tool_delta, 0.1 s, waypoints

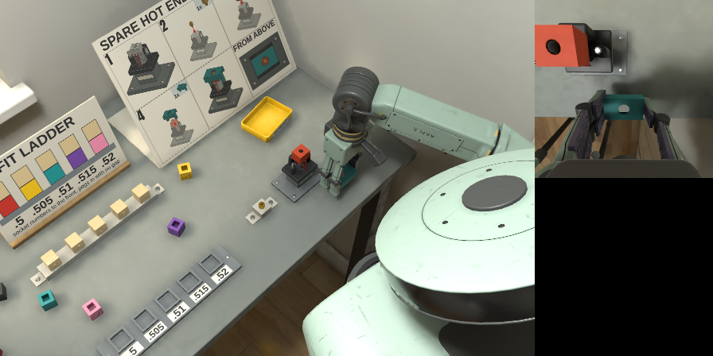R 152 1069 742, 0 100 0, 71 0 71, 56. Base. Camera 1919, 0 82 57, 100 0 0

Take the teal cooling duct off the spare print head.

R500500517500501500490 B500500500
